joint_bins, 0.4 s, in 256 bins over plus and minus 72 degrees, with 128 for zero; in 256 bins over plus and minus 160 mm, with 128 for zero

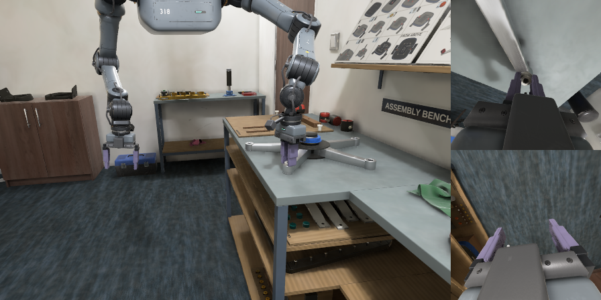R joints -42 12 -4 111 2 -68 21, 172 -295 -11, 4 -11 -99, -21 -97 10, 94. L joints 55 30 -86 65 -64 -20 -143, 497 229 43, 0 0 -100, 99 14 -1, 22. Torso joints 542. Base. Camera 1268 -227 363, -91 29 -30, 31 95 -3

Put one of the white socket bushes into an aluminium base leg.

128 128 128 128 128 128 128 255 128 128 128 127 128 128 128 90 128 128 128 128
